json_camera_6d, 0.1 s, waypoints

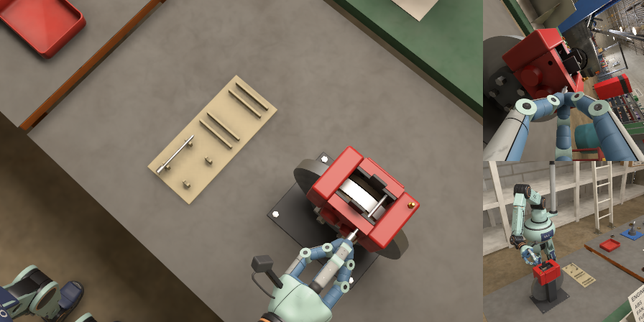R 153 133 808, 64 -65 40, 73 35 -59, 0, tips 0 -5 146, 5 3 147, -6 3 146. Base. Camera 1837, 0 -24 -97
{"arm": {"position": [0.153, 0.133, 0.808], "rotation": [-0.246, -0.669, -0.702, 0.725, 0.353, -0.591], "gripper": 0.000, "thumb": [0.000, -0.005, 0.146], "index": [0.005, 0.003, 0.147], "middle": [-0.006, 0.003, 0.146]}, "base": [0.000, 0.000, 0.000]}

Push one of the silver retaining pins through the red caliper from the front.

{"arm": {"position": [0.162, 0.124, 0.810], "rotation": [-0.245, -0.670, -0.701, 0.725, 0.354, -0.591], "gripper": 0.027, "thumb": [0.000, 0.015, 0.133], "index": [-0.022, -0.013, 0.124], "middle": [0.020, -0.011, 0.125]}, "base": [0.001, 0.000, 0.000]}
